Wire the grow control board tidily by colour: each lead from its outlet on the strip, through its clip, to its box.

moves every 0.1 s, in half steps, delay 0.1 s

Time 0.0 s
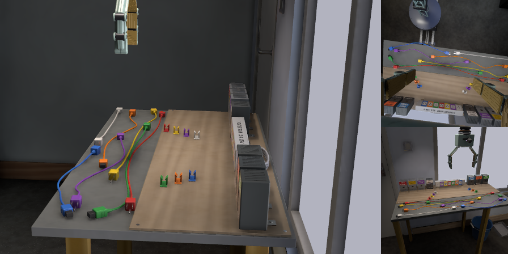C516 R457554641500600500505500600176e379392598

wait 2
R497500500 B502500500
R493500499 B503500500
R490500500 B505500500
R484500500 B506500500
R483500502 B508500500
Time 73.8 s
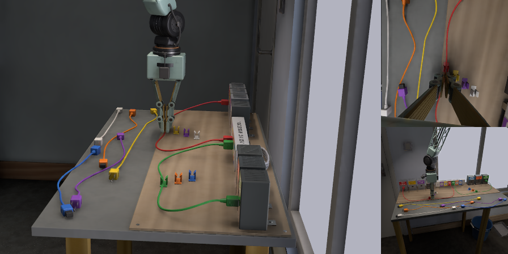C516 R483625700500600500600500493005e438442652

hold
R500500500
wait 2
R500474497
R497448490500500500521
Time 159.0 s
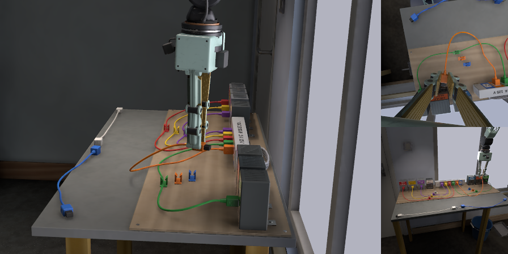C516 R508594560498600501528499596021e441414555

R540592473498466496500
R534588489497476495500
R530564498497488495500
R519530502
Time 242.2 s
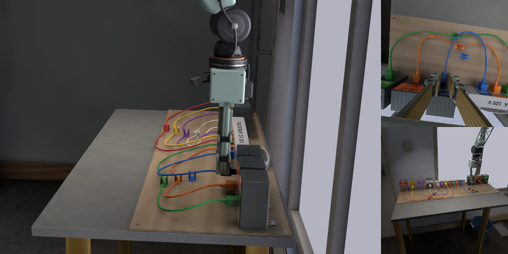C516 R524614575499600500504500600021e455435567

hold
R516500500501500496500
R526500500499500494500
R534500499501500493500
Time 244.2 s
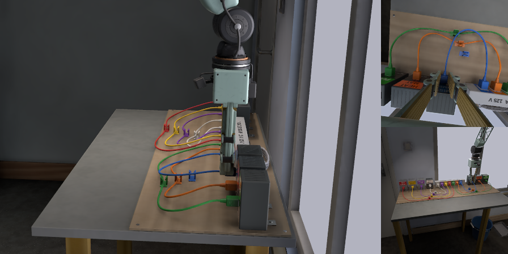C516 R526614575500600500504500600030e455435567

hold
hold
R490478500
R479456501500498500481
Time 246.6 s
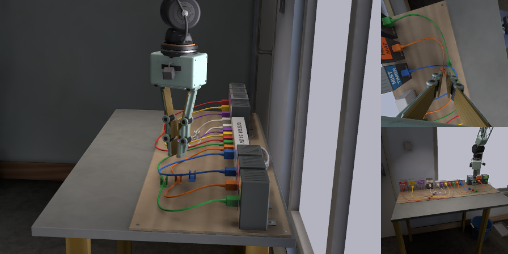C516 R494609588500600500409501541012e442419577

R470514515500462503500
R472514513500464503500
R473514512500464500500
R473514512500464500500
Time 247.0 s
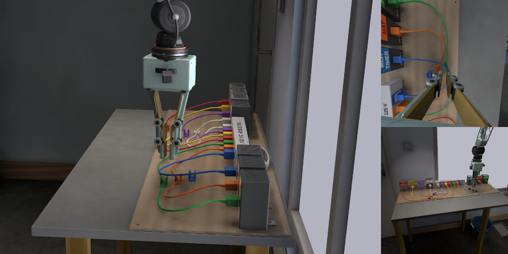C516 R489611591500600500401500515012e442419580

R477512510500470500500
R484510508502478501500
R492506504502488501500
hold
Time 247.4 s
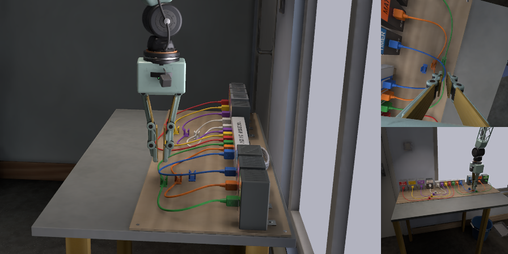C516 R484614593500600500400500493012e441420582

hold
hold
R500520500
R500540500
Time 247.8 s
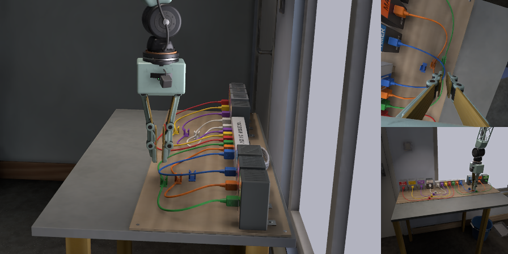C516 R484614593500600500400500491012e442420582

R500548500
R500534500
R500518500
R500506500
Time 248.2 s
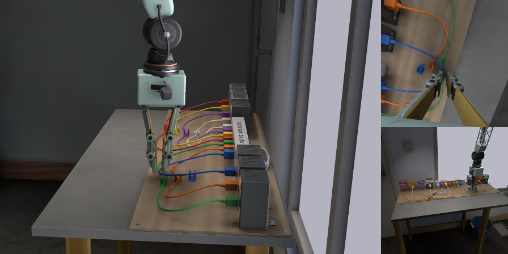C516 R484622593499600500400500491012e446426583

hold
R500500500500500500488
R500500500
hold
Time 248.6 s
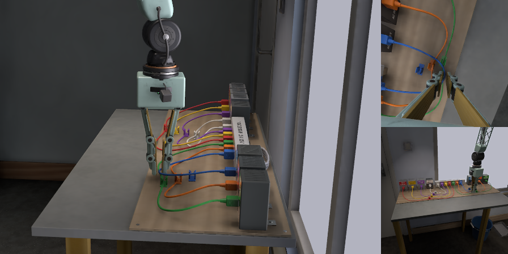C516 R484623593500600500400500491012e447427583

hold
hold
hold
hold
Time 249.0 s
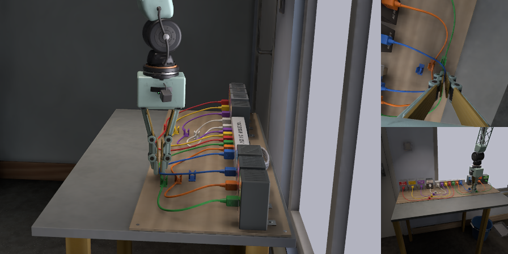C516 R484623593500600500400500491003e446427583

hold
hold
hold
R502478501
R502458504503498500500
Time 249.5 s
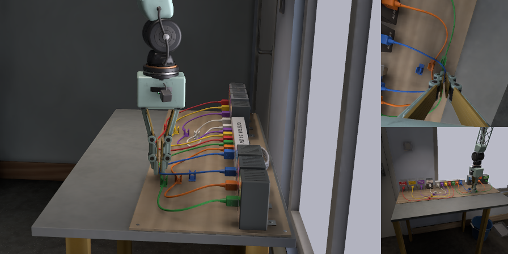C516 R484623593500600500400500491003e446427583

R507458511509494502500
R516476518515490504500
R524486524519486505500
R528486530526484505500
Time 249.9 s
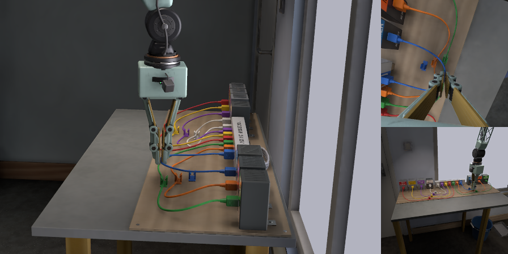C516 R485616595499600505401500487003e443422581

R534486532530482504500
R539490531533482506500
R543490526532484508500
R554500515531490506500
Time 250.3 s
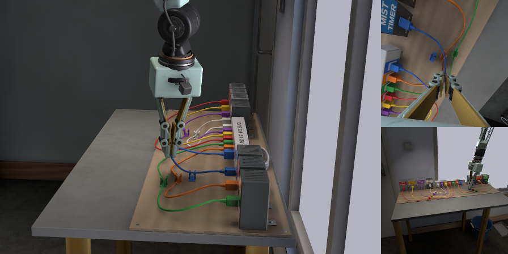C516 R491613601493598521403499475003e447424574

R562506503526496505500
R557514496520498503500
R544518496514500501500
R524514499
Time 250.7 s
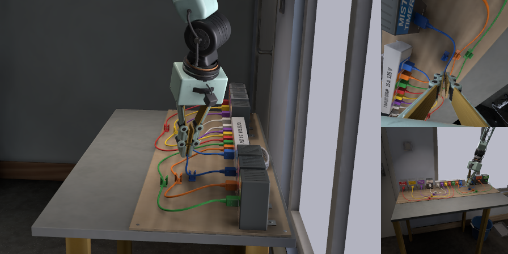C516 R502614603487592536405498469003e454433566

R510506497
hold
hold
R500506497500496500500
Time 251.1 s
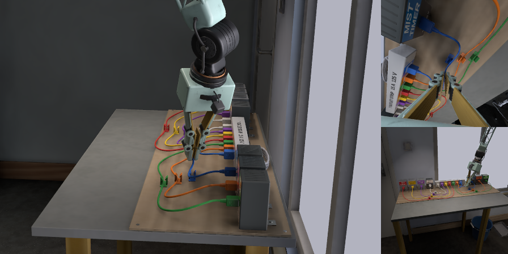C516 R505615602488591539405500470003e456436563

R501512493500492500500
R500518490500492500500
R501518493500494500500
R500516497
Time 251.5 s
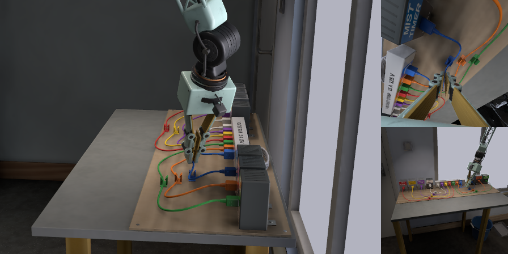C516 R505618601486591538406500466003e458438563

R498516499
R498514499
R498514499
R498516499
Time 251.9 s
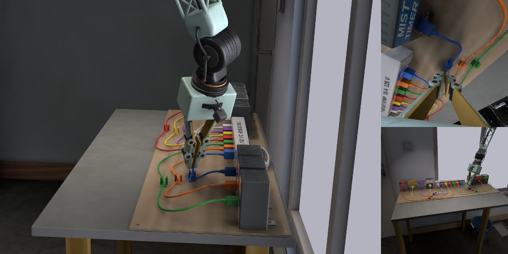C516 R505621601486591538406500465003e459441563

R498516499
R498510499
hold
R500500500
